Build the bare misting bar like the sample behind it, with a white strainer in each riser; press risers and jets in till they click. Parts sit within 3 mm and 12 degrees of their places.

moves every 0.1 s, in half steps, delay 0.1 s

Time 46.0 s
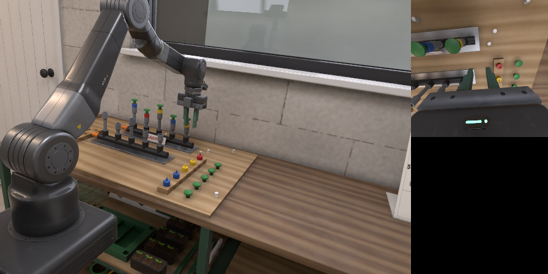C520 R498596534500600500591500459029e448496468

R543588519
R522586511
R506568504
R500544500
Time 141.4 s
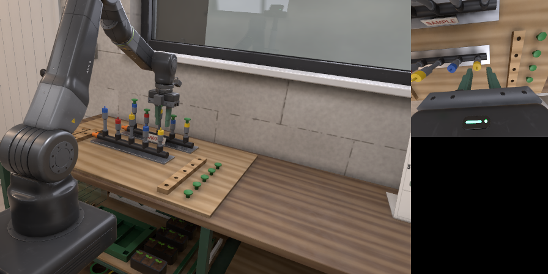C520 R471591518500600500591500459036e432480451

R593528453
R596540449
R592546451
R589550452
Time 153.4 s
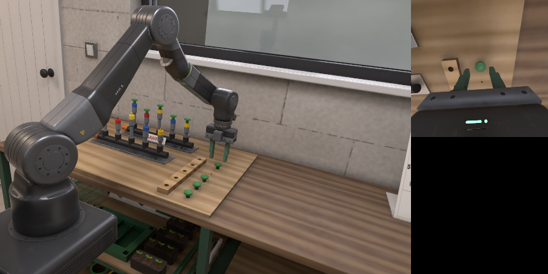C520 R526618508500600500591500459046e468502463

hold
hold
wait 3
R496498502
hold
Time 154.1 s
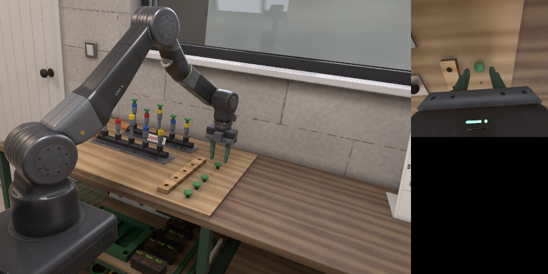C520 R527618508500600500591500459046e468503463

R496498500
hold
hold
R499516498
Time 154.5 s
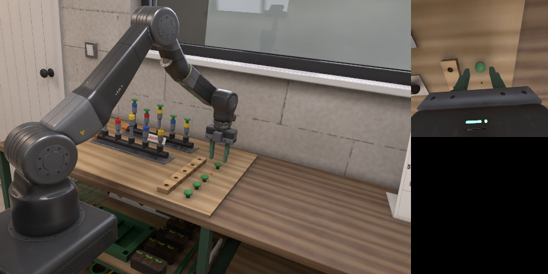C520 R526618508500600500591500459046e468503463

R501532497
R501532497
R499520498
R497508499
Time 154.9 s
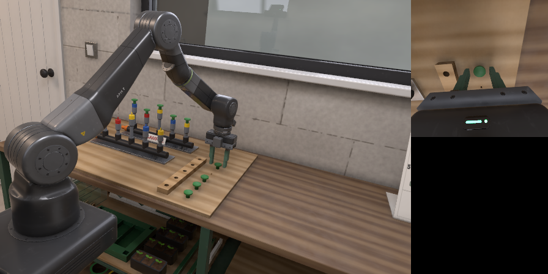C520 R527624508500600500591500459046e470505465

hold
hold
R499498498500500500478
hold
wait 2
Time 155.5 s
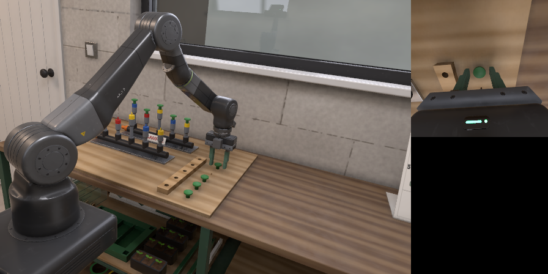C520 R527624508500600500591500459046e470506465

hold
hold
R497492499
R497478499
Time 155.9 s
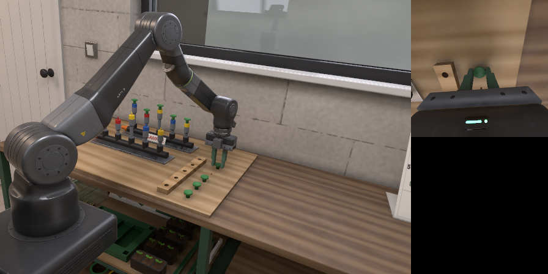C520 R527624508500600500591500459028e470506465

R492456501
R483432505
R465418510
R443416515
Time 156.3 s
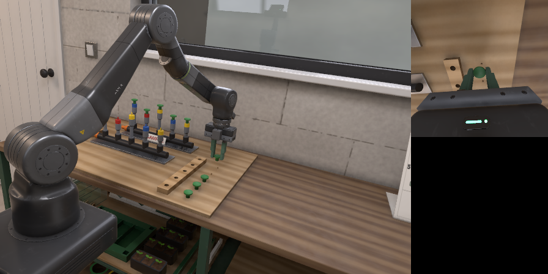C520 R524614509500600500591500459028e467501463

R425422522
R416428526
R409436527
R406444528
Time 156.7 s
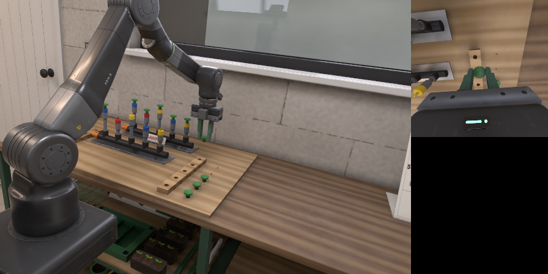C520 R509598514500600500591500459028e455491458

R402450530
R400456531
R398460531
R397464530
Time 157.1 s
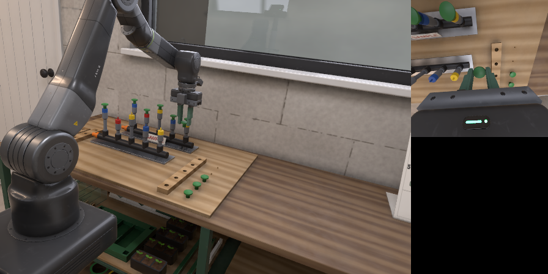C520 R488588520500600500591500459028e442484455

R398466531
R396470532
R394474531
R394478531
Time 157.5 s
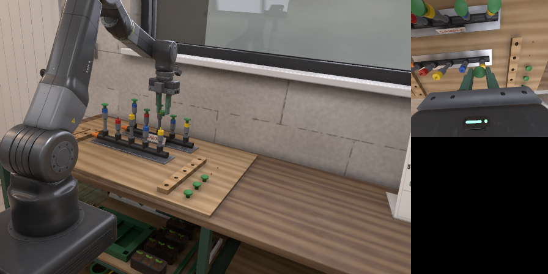C520 R466581527500600500591500459028e431481453

R395484533
R395490533
R395496533
R394504531
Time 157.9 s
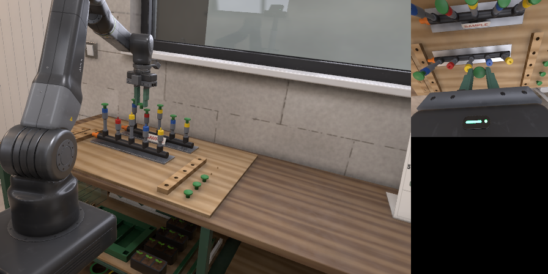C520 R443578534500600500591500459028e422480453

R403514527
R417524524
R440528516
R465524510
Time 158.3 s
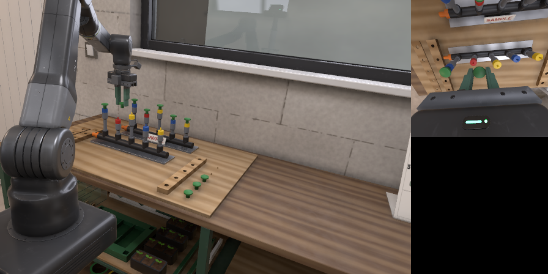C520 R423582541500600499591500459028e414483457

R484514502
hold
hold
hold
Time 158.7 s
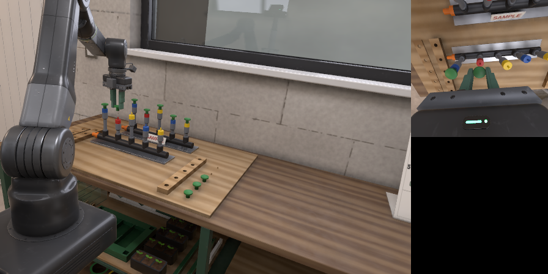C520 R420585542500600500591500459028e411484460

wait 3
R503500497
R505500496
hold
hold
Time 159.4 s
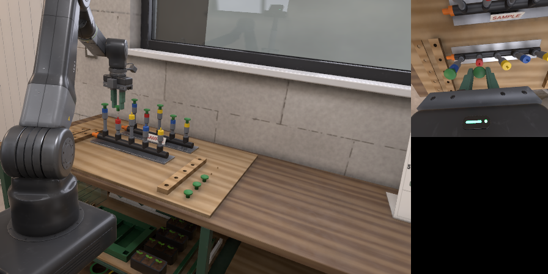C520 R420585541500600500591500459028e412484459

hold
R499516498
R499532498
R499532498
R501522497
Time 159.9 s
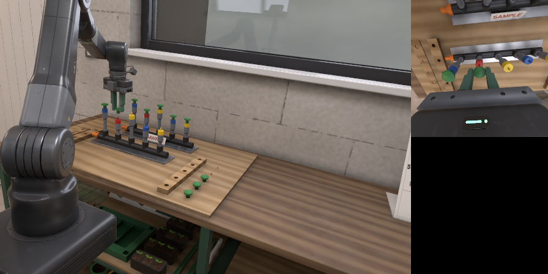C520 R420589541500600499591500459028e411485461

R500520496
R501520497
R501514497
R501504497
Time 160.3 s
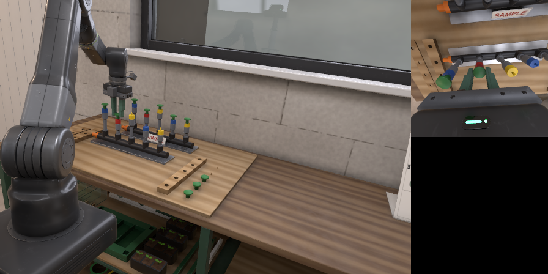C520 R420594541500600500591500459028e411486463

hold
hold
R501498497500500500510
hold
hold
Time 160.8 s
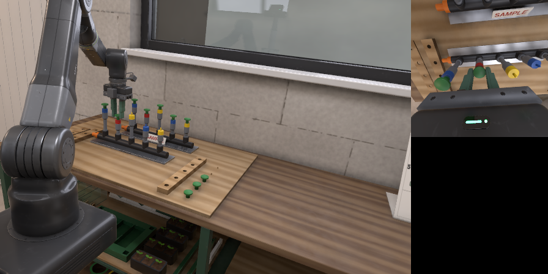C520 R420595541500600500591500459028e411487463

hold
R499490498
R499474498
R510456492502500499507
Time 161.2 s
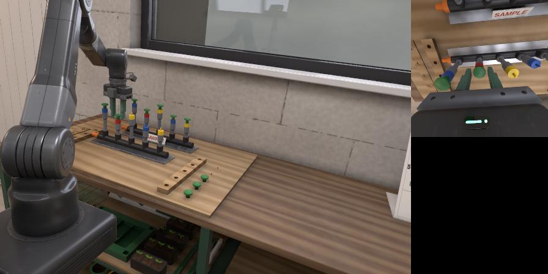C520 R420594541500600500591500459038e411487463

R525444481
R547446467
R569460452
R586478441
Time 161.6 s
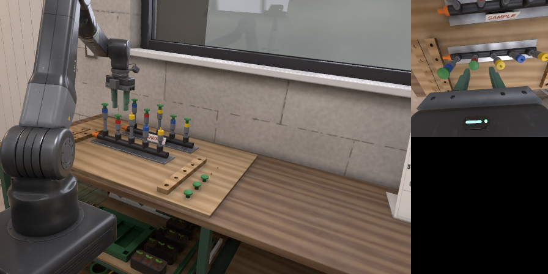C520 R425584538500600500591500459045e414482456

R591492436
R591504438
R591512438
R591516436
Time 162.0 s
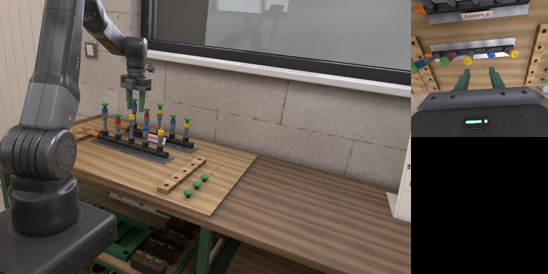C520 R444582526500600501591500459045e421478448

R589520437
R588524440
R588528440
R588532440
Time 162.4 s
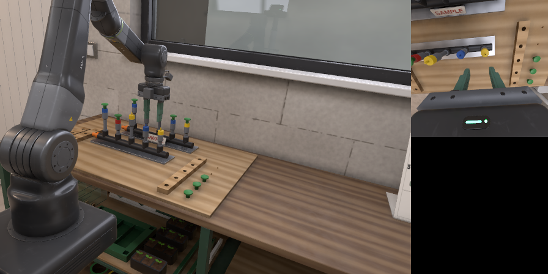C520 R463586513500600500591500459045e428476444

R586534441
R585536443
R582540442
R582544442
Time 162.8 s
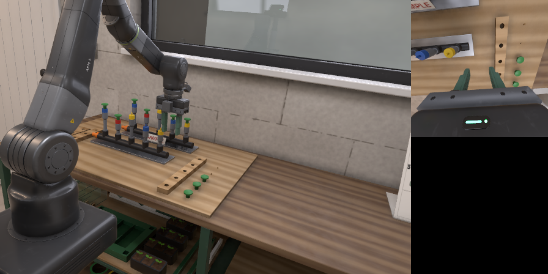C520 R482594501500600501591500459045e437478444

R581546445
R579552446
R575556447
R567556453
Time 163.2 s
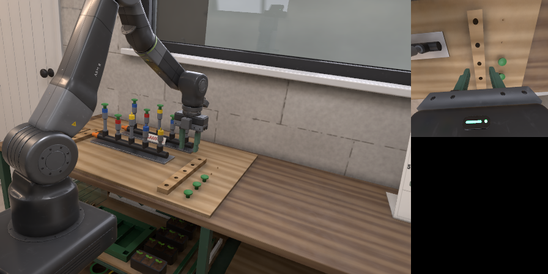C520 R500604489500600500591500459045e448482446

R557554459
R540544471
R525530481
R511514491
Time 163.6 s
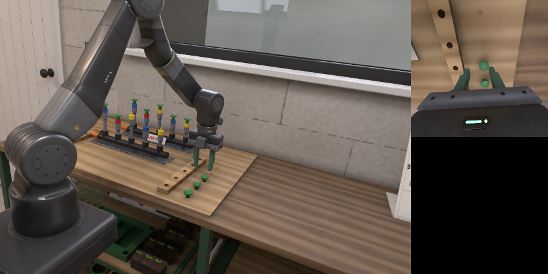C520 R512616481500600500591500459045e460488448

R503504497500500500500
hold
hold
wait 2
R494498500
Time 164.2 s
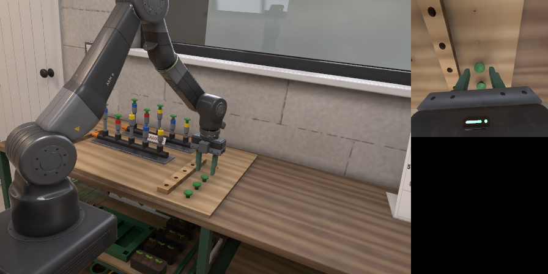C520 R514618480500600500591500459045e462489449

hold
hold
hold
R499516498
R498532496
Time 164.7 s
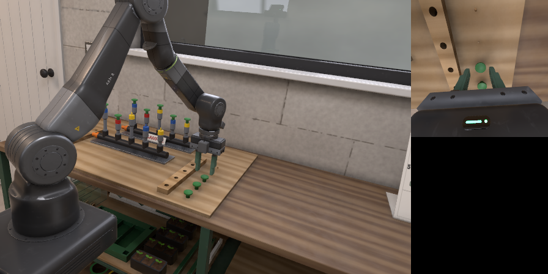C520 R513618480500600500591500459045e462489449

R498534496
R499522498
hold
hold
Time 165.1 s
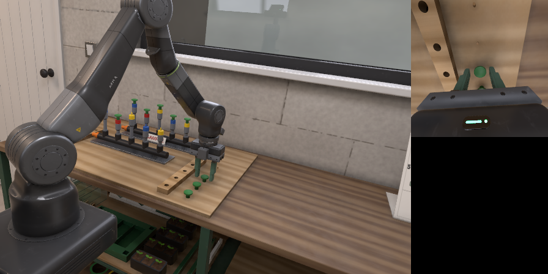C520 R514624480500600500591500459045e464492452

R497498499500500500479
hold
hold
hold
hold
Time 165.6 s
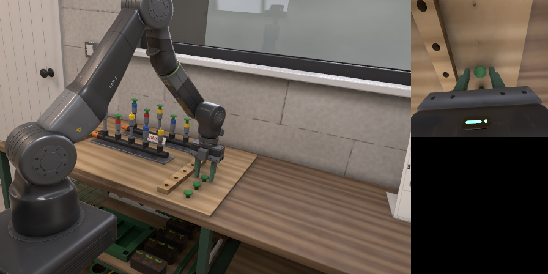C520 R514624480500600500591500459041e465492452

hold
R497496499
R497486499
R496470500
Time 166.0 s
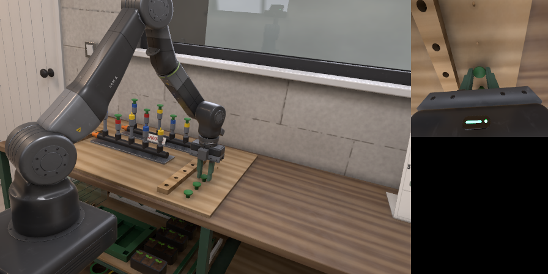C520 R514624480500600500591500459028e464492452

R493444503
R486422508
R471410519
R458410528
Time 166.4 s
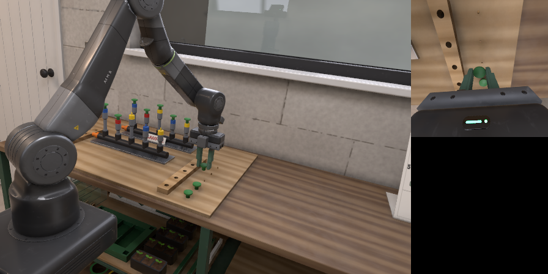C520 R512611481500600500591500459028e459487447

R443416539
R434424545
R427434550
R422442552
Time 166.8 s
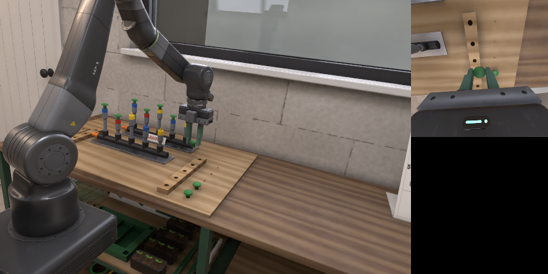C520 R499594490500600500591500459028e446479441

R419450555
R418456558
R416460559
R413466558
